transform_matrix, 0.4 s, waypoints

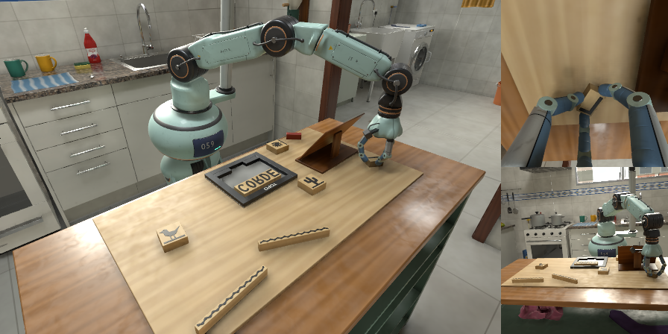R 620 257 35, 0 0 -100, -82 57 0, 35, tips 0 -9 146, 29 16 147, -29 16 147. Base. Camera 943 -547 496, -64 55 -53, 66 75 -2
matrix: -0.570 -0.822 0.001 0.620 -0.822 0.570 -0.002 0.257 0.001 -0.002 -1.000 0.035; gripper: 0.035; thumb: 0.000 -0.009 0.146; index: 0.029 0.016 0.147; middle: -0.029 0.016 0.147
base: 0.000 0.000 0.000

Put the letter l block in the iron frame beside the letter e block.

matrix: -0.609 -0.794 0.004 0.620 -0.794 0.609 0.002 0.256 -0.003 -0.002 -1.000 0.056; gripper: 0.020; thumb: 0.000 -0.007 0.145; index: 0.023 0.014 0.146; middle: -0.022 0.014 0.145
